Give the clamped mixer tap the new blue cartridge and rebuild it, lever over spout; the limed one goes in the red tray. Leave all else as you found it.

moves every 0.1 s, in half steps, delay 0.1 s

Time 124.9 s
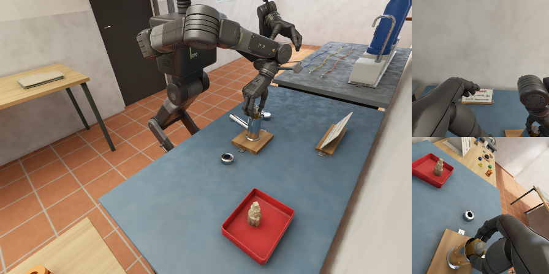C537 R541599419499600500417499444027t516526624i524568625m506568625r490543556l478542551e496523411 L575554474471567432413511548096t515512623i521394624m504394625r487393622l472396602e578593558

R497500501499492502500t500499500i499502500m500502500
R497498501500482500500t500497500i500503500m500503500
R498498499500458500500t500491500i500508500m500508500r500500503l500499501
R498498499500432500500t499492500m500506500r500498506l501498505e483474495
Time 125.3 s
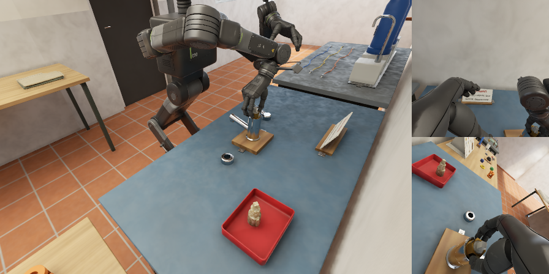C537 R541600420498600500420499440033t516523624i524570625m506571625r490543556l478542551e496522411 L576554474471567432413511548096t515512623i521394624m504394625r487393622l472396602e578593558

R500498500502410501500r500499504l500499504
R500496500502394501500t499498500m500501500r500498506l500499503
R498498499502386501500l500500502e444468472
R497498501502386501500r500498503
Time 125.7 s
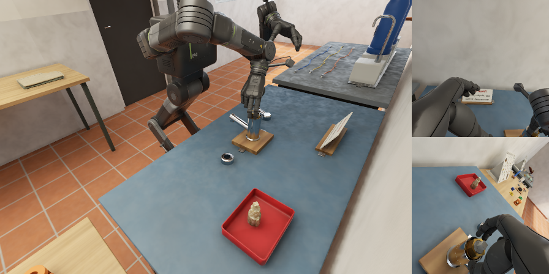C537 R541600420498600500458499409047t515516624i524578625m506577625r490542561l478540555e490517408 L576554474471567432413511548096t515512623i521394624m504394625r487393622l472396602e579593558

R497498501502386501500r500500502
R498498499503386499500r500500502l500500502e407490456
R498500499503386499500e396512451
R498498499503386499500
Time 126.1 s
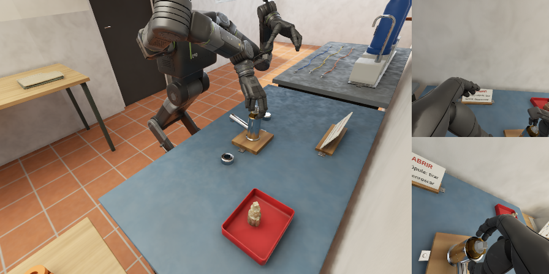C537 R541599420498600500545501411047t515515624i524578625m506577625r490540565l478540557e475513400 L575554474471567432413511548096t515512623i521394624m504394625r487393622l472396602e579593558

R498498499503394499500l501500501
R499498497501402498500
R501500498501414498500
R501498498503430499500l500499501
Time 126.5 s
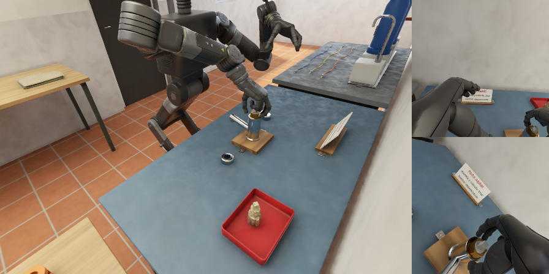C537 R540599420498600500591502459047t515515624i524578625m506577625r490540566l479540558e456517393 L575554474471567432413511548096t515512623i521394624m504394625r487393622l472396602e579593558

R501498498502442501500
R501498498500444500500e492500500
R501500498500444500500e487536488
R501500498500442500500e484572478
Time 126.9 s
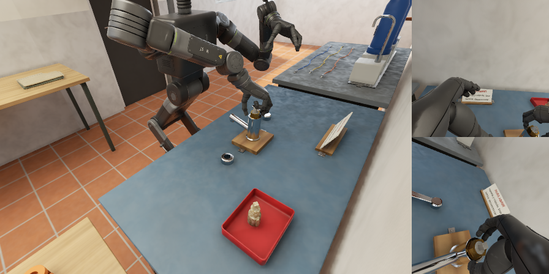C537 R540599420498600500600502507047t515515624i524578625m506577625r490540566l479539559e451516393 L575554474471567432413511548096t515512623i521394624m504394625r487393622l472396602e579593558

R501500498502440501500e486586477
R500500500502438501500e495584484
R500500500503426499500e516586490
R497500501500410500500
